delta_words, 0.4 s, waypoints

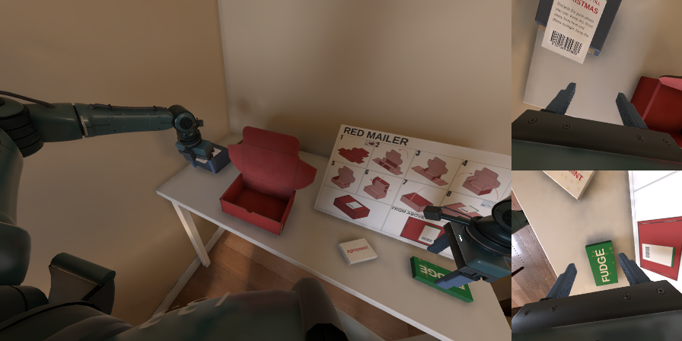R 442 440 165, -1 100 0, 47 0 88, 77. L -193 403 497, 8 98 19, 94 -1 -35, 74. Base. Camera 508, 0 65 76, 100 0 0

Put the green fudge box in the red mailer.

R right 24 down 2 near 12 tipaway 0 L right 0 B500500500
